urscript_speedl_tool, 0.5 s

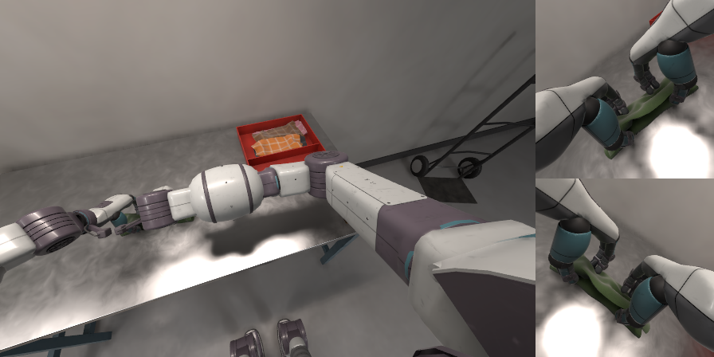R -348 636 300, -8 100 -2, -42 -1 91, 39, tips 21 28 154, 30 88 155, 6 88 155. L -456 635 272, 7 100 1, 2 1 -100, 39, tips 21 -28 153, 30 -87 155, 6 -88 154. Base. Head -14 54. Camera 673, 0 81 58, 100 0 0

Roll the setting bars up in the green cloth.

speedl(in_tool([-0.001, 0.000, 0.010, 0.00, 0.00, 0.00]), a=5) # right
rq_move(171) # right
set_thumb([0.000, 0.000, 0.000]) # right
set_index([0.000, 0.000, 0.000]) # right
set_middle([0.000, 0.000, 0.000]) # right
speedl(in_tool([0.000, 0.000, 0.009, 0.00, 0.00, 0.00]), a=5) # left
rq_move(169) # left
set_thumb([0.000, 0.000, 0.000]) # left
set_index([0.000, 0.000, 0.000]) # left
set_middle([-0.002, 0.000, 0.000]) # left
set_base([0.000, 0.000, 0.000])
set_head([0.00, 0.00])
